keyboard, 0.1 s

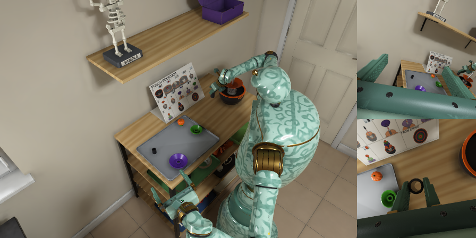R 185 1037 1319, -31 86 39, 79 1 61, 27. L -73 790 486, -49 7 87, 86 -16 49, 110. Base. Camera 1289, -3 70 72, 100 4 0

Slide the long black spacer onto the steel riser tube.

R> d15 r6 w18 e3 x5
